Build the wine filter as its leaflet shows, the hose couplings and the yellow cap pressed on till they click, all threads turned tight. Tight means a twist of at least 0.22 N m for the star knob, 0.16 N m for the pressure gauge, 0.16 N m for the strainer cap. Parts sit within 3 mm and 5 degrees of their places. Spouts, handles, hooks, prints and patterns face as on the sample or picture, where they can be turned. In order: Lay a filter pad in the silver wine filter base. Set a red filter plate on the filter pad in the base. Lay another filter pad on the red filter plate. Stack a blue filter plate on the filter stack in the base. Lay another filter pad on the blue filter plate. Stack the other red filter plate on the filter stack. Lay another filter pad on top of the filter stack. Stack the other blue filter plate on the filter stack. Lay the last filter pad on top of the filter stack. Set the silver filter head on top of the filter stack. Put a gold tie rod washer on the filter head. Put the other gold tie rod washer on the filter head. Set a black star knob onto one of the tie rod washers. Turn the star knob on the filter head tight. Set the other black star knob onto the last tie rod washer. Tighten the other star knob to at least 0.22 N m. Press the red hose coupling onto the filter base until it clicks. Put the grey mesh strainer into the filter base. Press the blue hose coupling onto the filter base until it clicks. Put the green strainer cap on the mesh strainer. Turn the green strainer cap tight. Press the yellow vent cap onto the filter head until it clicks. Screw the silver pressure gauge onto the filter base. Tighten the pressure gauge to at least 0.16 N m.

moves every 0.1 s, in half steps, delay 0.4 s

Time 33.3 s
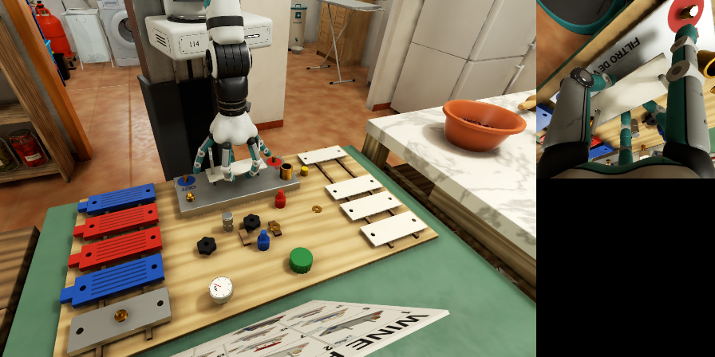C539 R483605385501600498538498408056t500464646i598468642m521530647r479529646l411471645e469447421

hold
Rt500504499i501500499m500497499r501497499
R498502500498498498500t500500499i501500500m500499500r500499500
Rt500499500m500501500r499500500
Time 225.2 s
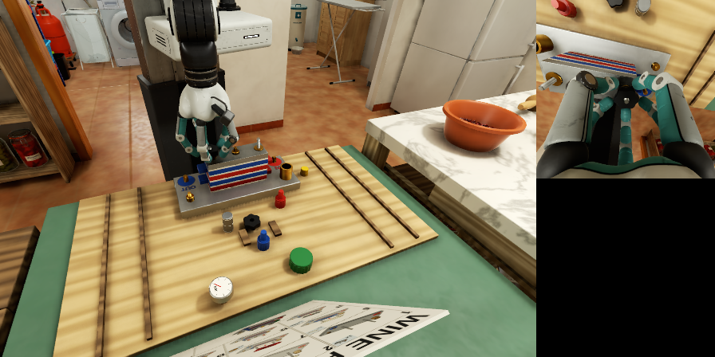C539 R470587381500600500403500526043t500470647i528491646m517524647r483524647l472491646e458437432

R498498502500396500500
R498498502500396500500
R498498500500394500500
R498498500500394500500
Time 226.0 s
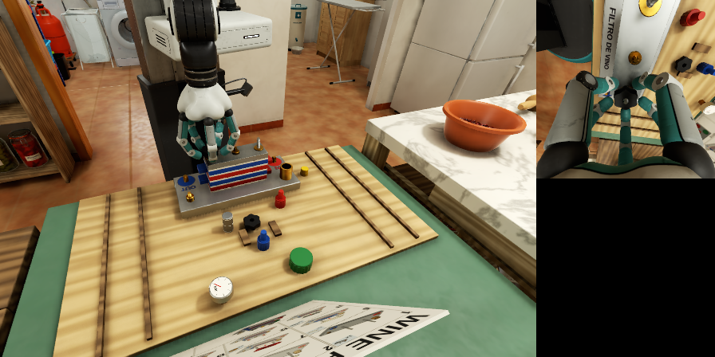C539 R470587381500600500477500403043t500470647i528491646m517523646r483524646l472491646e458437432

R498498500500396500500
R498498500500396500500
R498498502500394500500
R498498502500394502500
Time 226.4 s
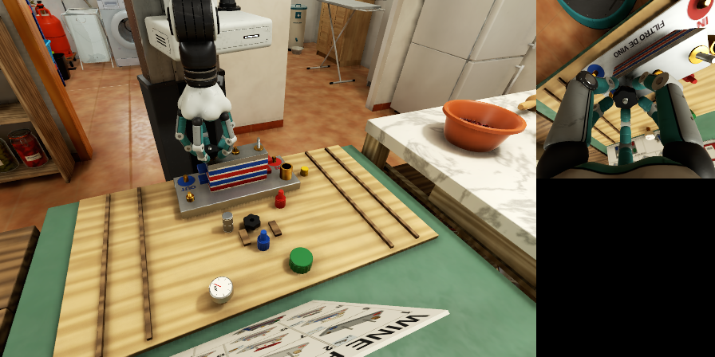C539 R470587381500600500553500416043t500470647i528491646m517523646r483524646l472491646e458437432

R498498502500396500500
R500498502500396500500
R498500502500396500500
R498500502500396500500
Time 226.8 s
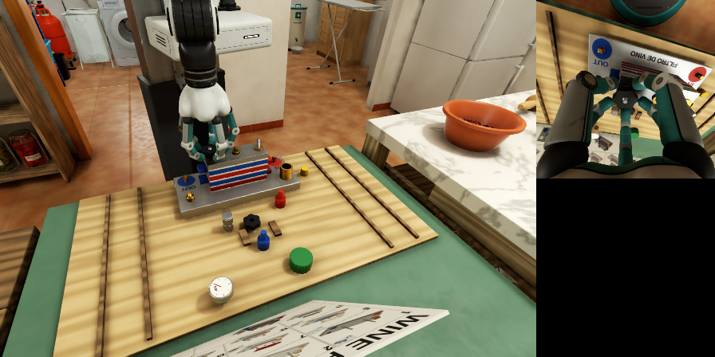C539 R470587381500600500598500480043t500470647i528491646m517523646r483524646l472491646e458437432

R498498500500402500500
R498498500498418500500
R498498502498434500500
R498498502500444500500
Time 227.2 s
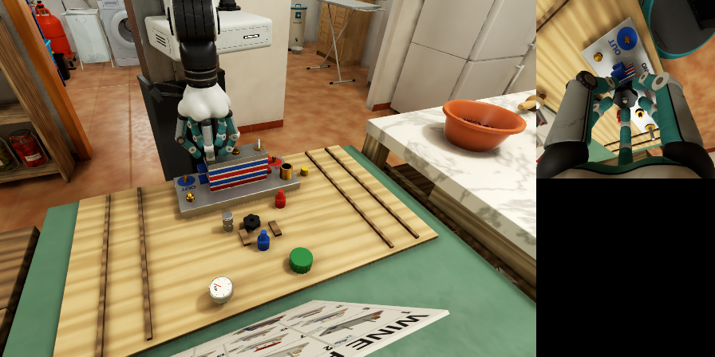C539 R470587381500600500583500556043t500470647i528491646m517523646r483524646l472491646e458437432

R500498502500448500500
R498498502500454500500
R498498502500464500500
R498498500500480500500
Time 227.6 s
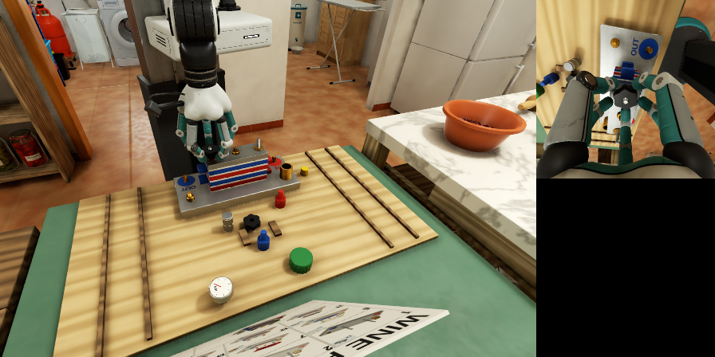C539 R470587381500600500534501594043t500470647i528491646m517523646r483524646l472491646e458437432

hold
hold
hold
R498500502500498500500t500503500i498501500m498498500r502497500l503501500
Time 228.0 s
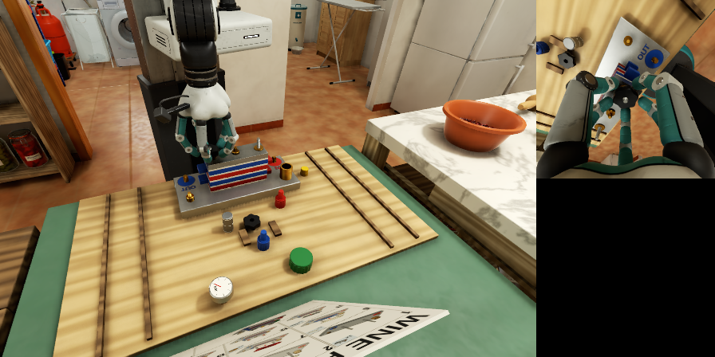C539 R470587381500600500500500600043t500470647i528491646m517523646r483524646l472491646e458437432

Rt500505500i496501500m497496500r503496500l504501500
Rt500505500l504501500
R498498502500502498500t500505500i496501500m497496500r503496500l504501500
R498498502500516498500t500499500i496501500m499500500r503496500l504501500
R500498502500532500500t500502499i498501499m498497499r502498499l502501499
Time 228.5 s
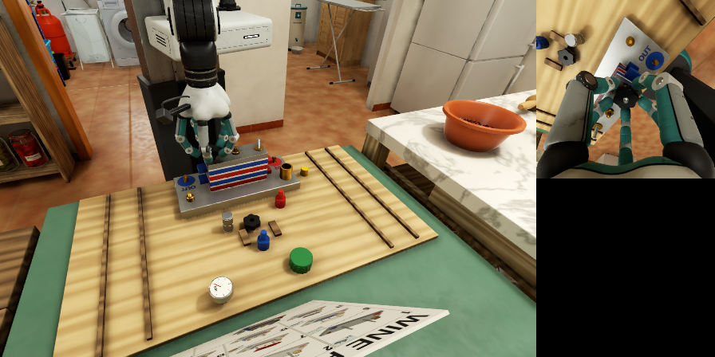C539 R470587381500600500496500600042t500471647i528491646m517523646r483523647l473491646e458437432

R500498502500544500500t500507497i493503497m494492496r505493496l508502496
R498500500500550500500t500510495i490505494m492490494r506491494l511503494
R498498500500554500500t500509496
R498498502500560500500r505491495l510502495
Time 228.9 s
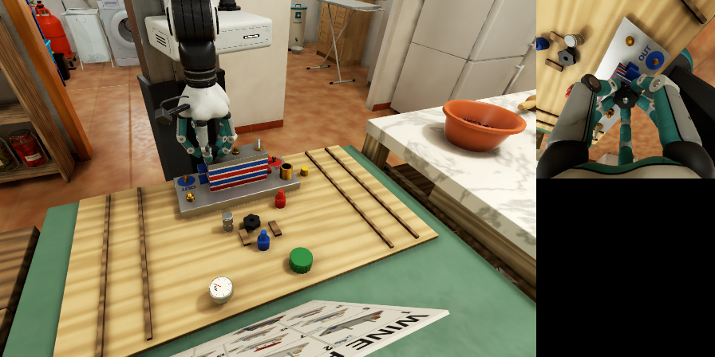C539 R470587381500600500501500600035t500474647i524492647m515521647r486520647l476492647e458437432

R498498502500576500500
R498498502500592500500m494490495
R498498502500600500500t500509496i490505495m494490494r506490495l511502495
R498498502500604500500t500510496i489505495m493488494r506489494l513502495
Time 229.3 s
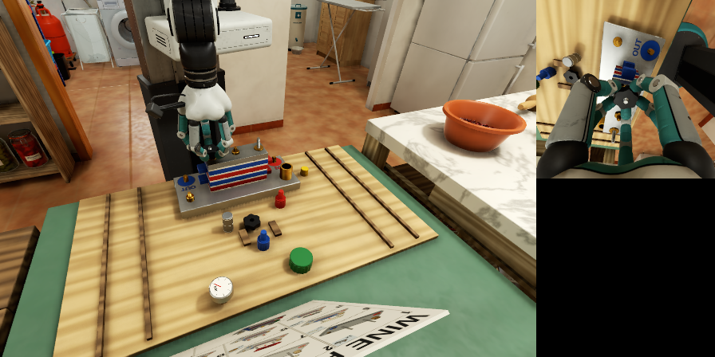C539 R470587381500600500537500593032t500475646i523492646m514520647r487519646l477493646e458437432

R498498502500606500500t500511495i487506494m492487493r507488493l514502493
R498498502500606500500i487506493m491486492r508487492l515503492
R498498502500604500500
R498498502500604500500l515502493
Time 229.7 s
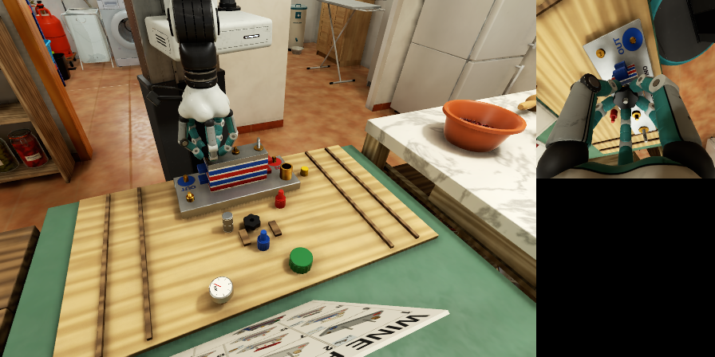C539 R470587381500600500586500551032t500475646i523492646m514520646r487519646l477493646e458437432

R498496502500606500500
R498496504500606498500
R500498504500606498500
R500498504500606500500
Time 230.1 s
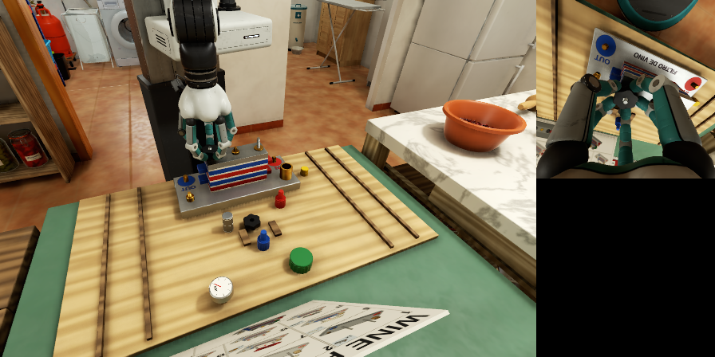C539 R470587381500600500597500474032t500475646i523492646m514519646r486519646l477493646e458437432

R500496504500604500500
R500498504500604500500
R500498502500606500500
R500496502500606498500
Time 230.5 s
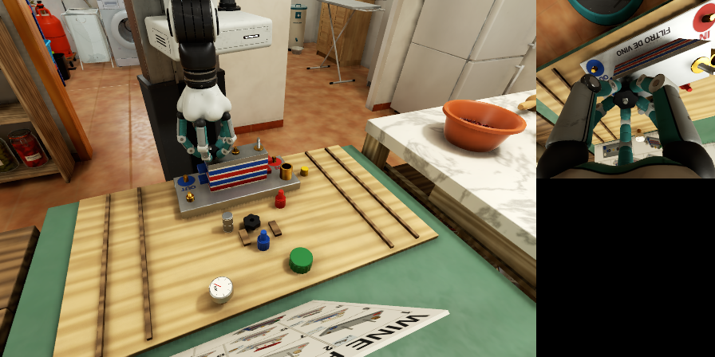C539 R470587381500600500548500412032t500476646i523492646m514520646r486519646l477493646e458437432

R500496502500606498500
R500498502500606500500
R500498502500604500500
R500496502498604500500
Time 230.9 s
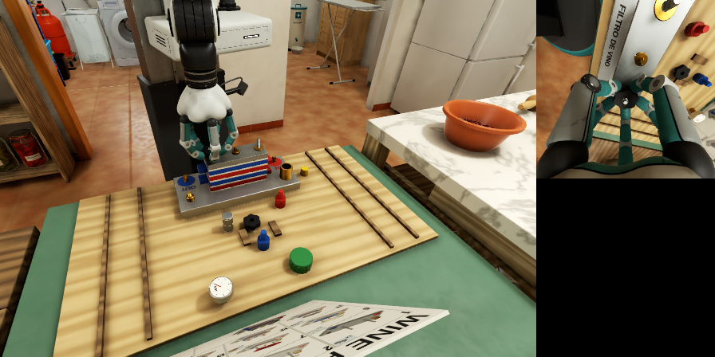C539 R470587381500600500471500404032t500476646i523492646m514520646r486519646l477493646e458437432

R500496502498606500500
R500498502500606500500t500511495m493485492
R500498502500604498500
R500496502500598500500
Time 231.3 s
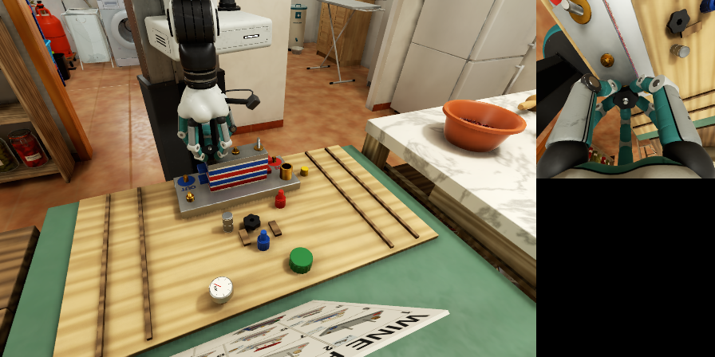C539 R470587381500600500411500454032t500476646i523492646m514520646r486519646l477493646e458438432

R500496502500582500500
R500498500498566500500
R500496500498558500500i487507493m491486492r506487493l515501493
R500496500500552500500
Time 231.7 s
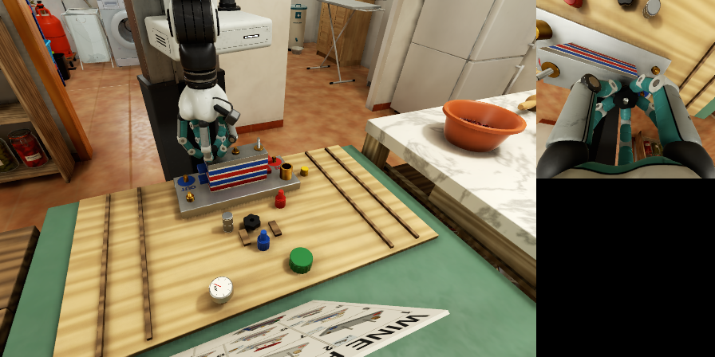C539 R470588381500600500405500531032t500476646i523492646m514519646r487519646l478493646e458438432

R500498500500546500500
R500496500500538500500
R500496500500520500500
R500498500500506500500
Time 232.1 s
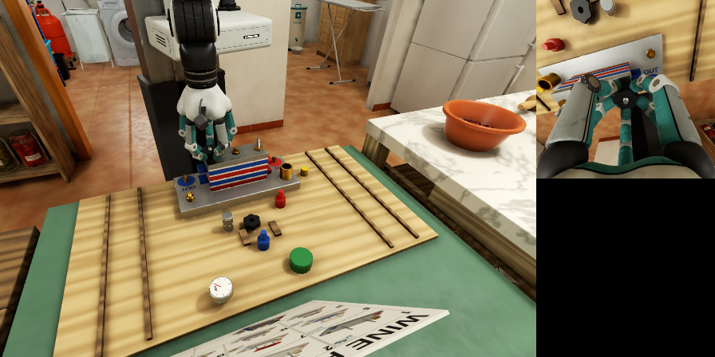C539 R470588381500600500435500576032t500475646i523492646m515519646r487519646l478493646e458437432

hold
hold
Rt500506498i493503497m496493497r504493497l508501497
R500496500500498500500t500501500i499500500m500499500r500499500l501500500
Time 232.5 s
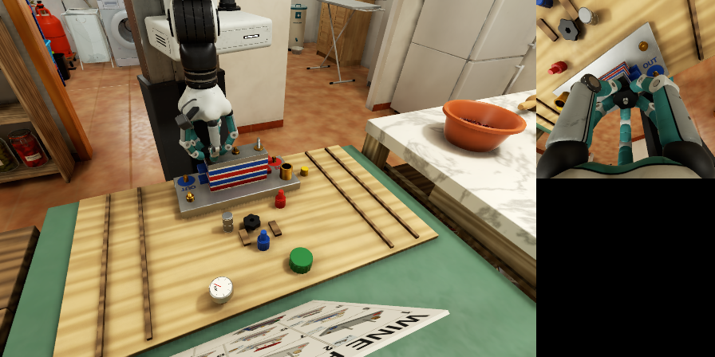C539 R470588381500600500458500591032t500475646i523492646m514519646r486519646l478493646e458438432

Rt500499500i501500500m500501500r499500500l499500500
R498498502500496500500m500500499r500500499
R498498502500484500500t500499499i500500499m500500499r500500499l499499499
R498498502500470498500t500499499i501500499m501500499r499501499
R498498502500460498500t500497500i502499500m502502500r498502500l498499500
R498498502498452500500t500498500i502499500
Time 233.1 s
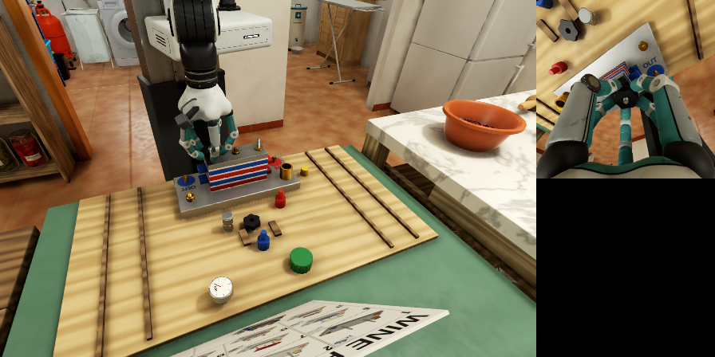C539 R470587381500600500458500591035t500474647i525492646m515521647r486520647l476493646e458438432

R500500500498446500500
R500500500500440500500r499502500l498499500
R498498502500424500500
R498498502500408500500i500500501l498500501
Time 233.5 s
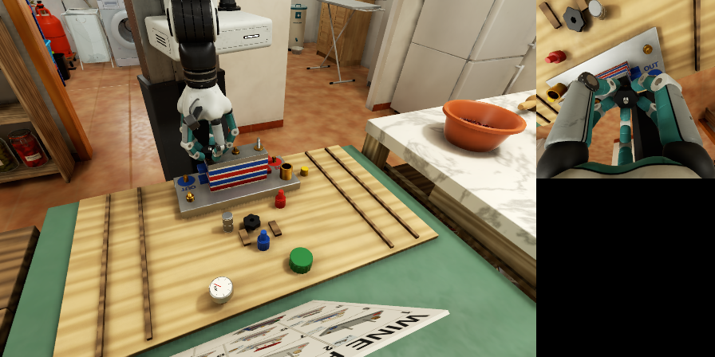C539 R470587381500600500441500580038t500472646i526492646m516522646r484521646l475492646e458437432

R498498502500400500500
R498498502500396500500r500501501
R498498502500396500500
R498498500500396500500
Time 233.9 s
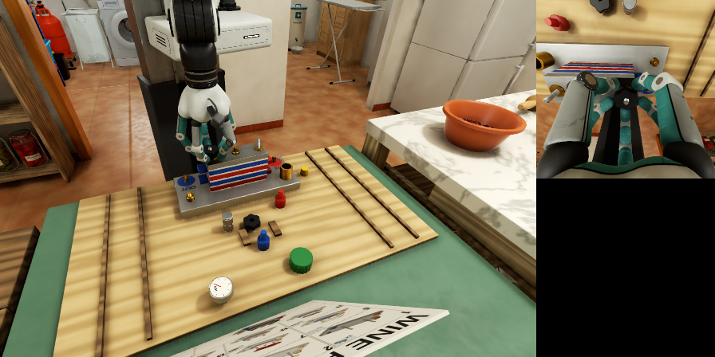C539 R470587381500600500410500543041t500471646i527491646m517523647r483523646l473491646e458437432

R498498500500394500500i501500500
R498500502500394500500
R498500502500396500500
R498498502500396500500
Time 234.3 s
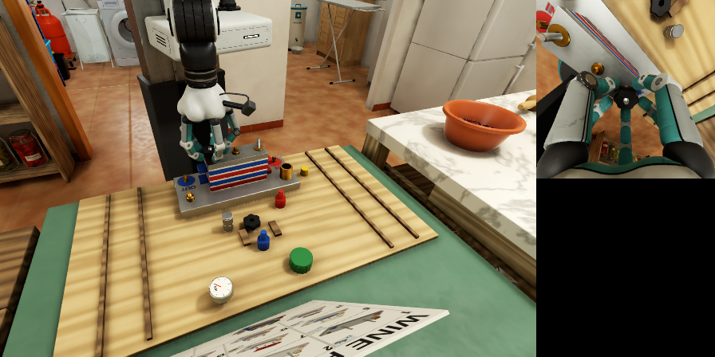C539 R470587381500600500405500468042t500471646i527491647m517523647r483524647l472491647e458437432

R498498502500394500500
R500498502500394500500
R500498500500396500500
R498498500500396500500
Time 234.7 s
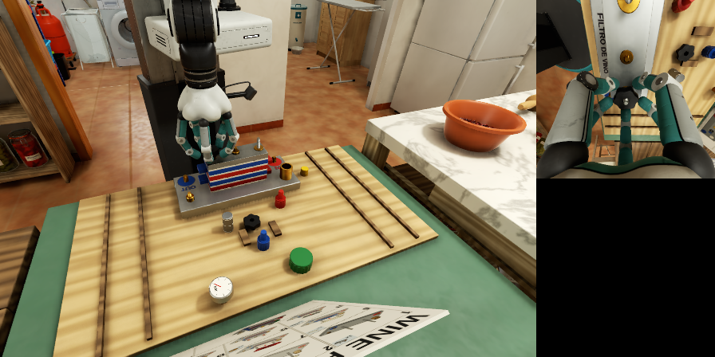C539 R470587381500600500457500409042t500471646i528491647m517523647r483524647l472491647e458437432

R498498502500394500500
R498498502500394500500
R498500502500396500500
R498500500498396500500
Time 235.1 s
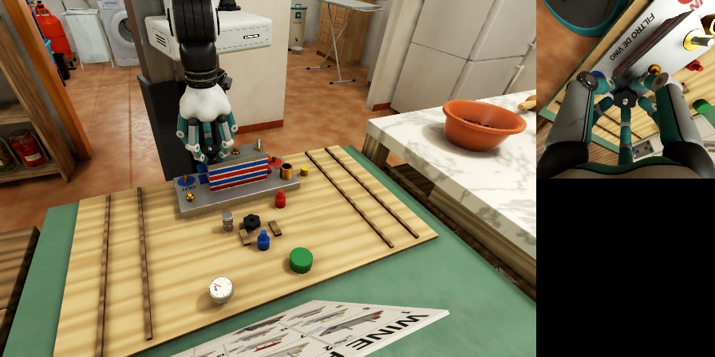C539 R470587381500600500535500406042t500471646i528491647m517523647r483524647l472491647e458437432

R498498500498394500500
R498498502500394500500
R500498502500396500500
R500498502500396500500
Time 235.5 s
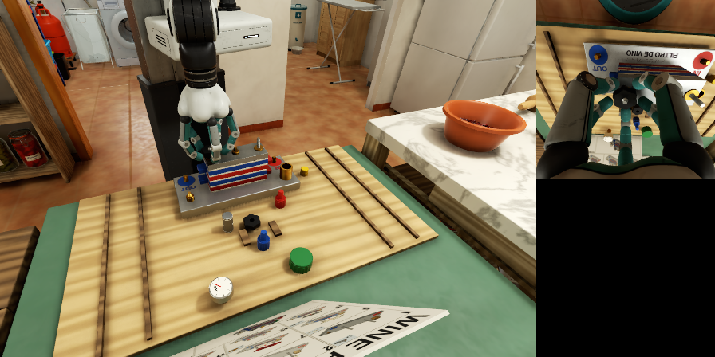C539 R470587381500600500592500460042t500471646i528491647m517523647r483524647l472491647e458437432

R498498502500396500500
R498498502500402500500
R498498502500418500500
R498498500498434500500
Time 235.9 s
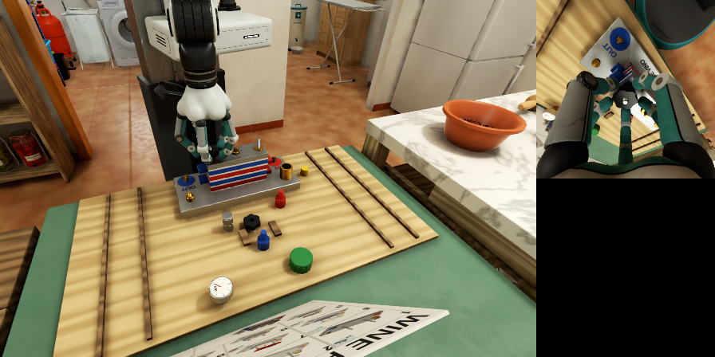C539 R470587381500600500596500529042t500471646i528491647m517523647r483524647l472491647e458437432

R498500500498444500500
R498500502500448500500
R498498502500454500500
R498498502500464500500
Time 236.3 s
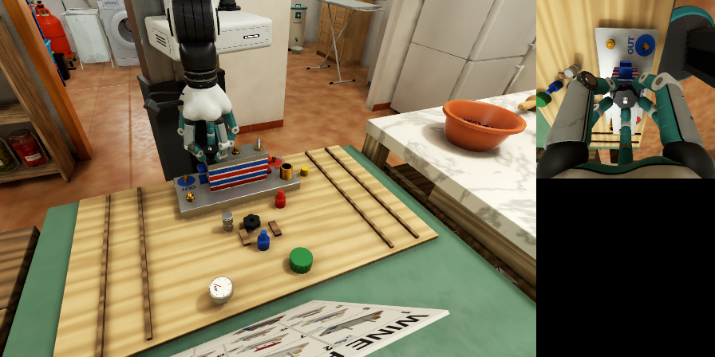C539 R470587381500600500544500590042t500471646i528491647m517523647r483524647l472491647e458437432

R498498502500480500500
hold
hold
R500498500500500500500t500501501i498500500m499498500r501498500l503500500
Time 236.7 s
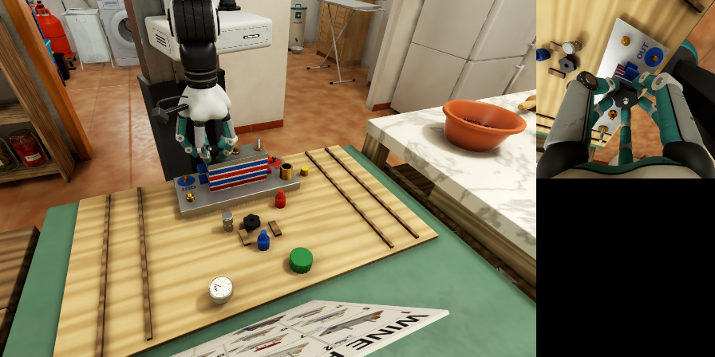C539 R470587381500600500506500600042t500471646i528491647m517523647r483524647l472491647e458437432

R500498500500498500500t500504501i495501500m497496500r503495500l506501500
R498500502t500505500i495502500m497496500l506502500
R498500502500502500500t500506500i495502500m497496500r504495500l506502500
R498498502500516500500t500501500i499500500m500500499r504495500l506502500
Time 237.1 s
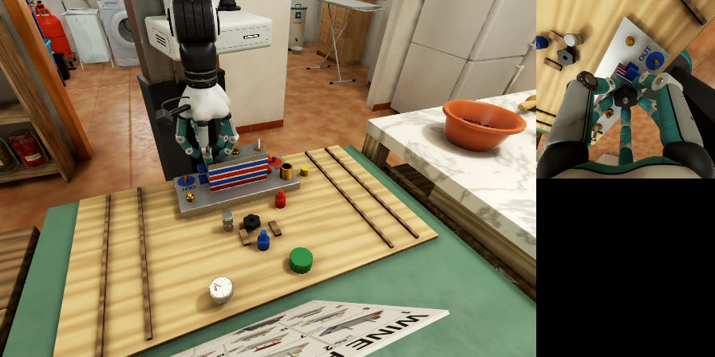C539 R470587381500600500497500600042t500471646i528491647m517523647r483524647l472491647e458437432

R498498502500532500500t500504498i495502497m497496497r503496497l505502497
R498500502500544500500t500508495i489504494m492490494r506491494l510503494
R498500502500550500500t500512494i485506492m490487493r508488492l514504492
R498498502500554500500t500509496i488505494m492490495r506490494l511503494
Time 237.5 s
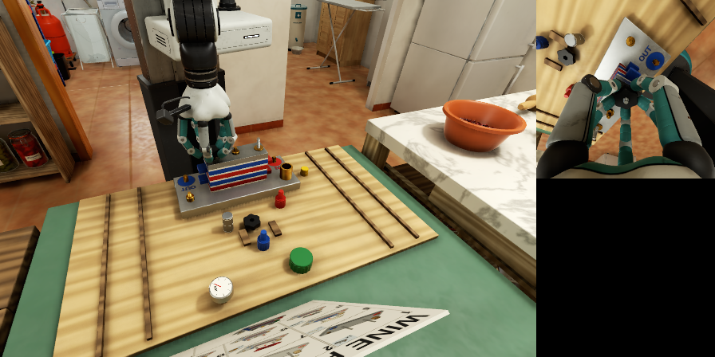C539 R470587381500600500498500600034t500475648i525492648m515521647r486520648l477493648e458437432

R498498502500560500500i488504495
R498498502500576500500r507491495l512504494
R498498502500592500500t500509496
R498498502500600498500t500510495i487505494m492489494r508490494l513504493
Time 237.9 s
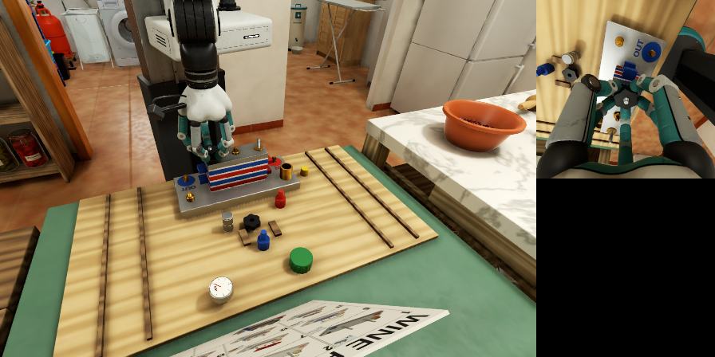C539 R470588381500600500532500595032t500476646i524492646m515520646r486519646l478493647e458438432

R498498504498604500500t500511495i485505493m491488494r509489493l515505493
R498498504500606500500t500512495i484505492m490487493r510487492l516505492
R500498504500606500500
R500498502500606500500t500512494l517505491
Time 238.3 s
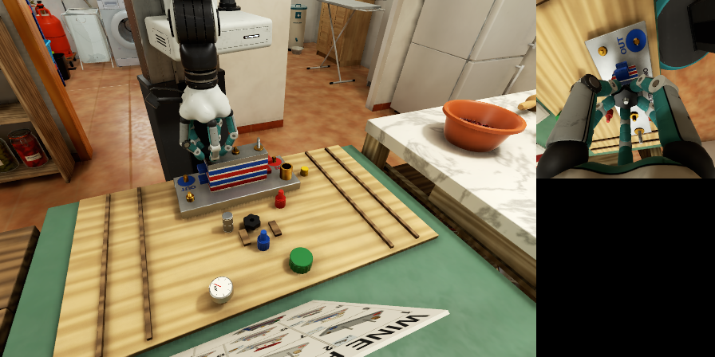C539 R470588381500600500581500559032t500475647i523492647m514520646r486519647l478493647e458438432

R500498502500604500500
R500498502500604500500
R500498504500606500500
R500498504500606498500
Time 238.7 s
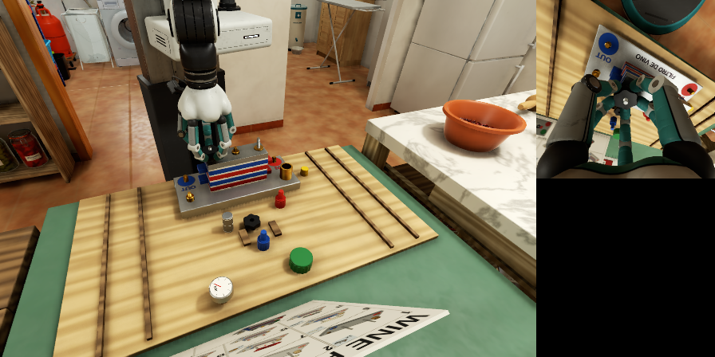C539 R470588381500600500599500483032t500476647i523492646m514520646r485518646l478492647e458438432

R500498502500604498500
R500498502500604500500m492486492r512488491
R500498502500606500500
R500498502500606500500
